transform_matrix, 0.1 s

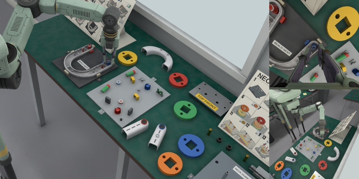R 722 -15 52, 0 0 -100, 75 -66 0, 22. Base. Camera -10 -937 1093, 49 48 -73, 77 -63 10
matrix: 0.662 0.749 -0.005 0.722 0.749 -0.662 -0.001 -0.015 -0.004 -0.003 -1.000 0.052; gripper: 0.022
base: 0.000 0.000 0.000

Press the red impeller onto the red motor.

matrix: 0.662 0.749 -0.006 0.702 0.749 -0.662 0.000 -0.053 -0.004 -0.004 -1.000 0.070; gripper: 0.027
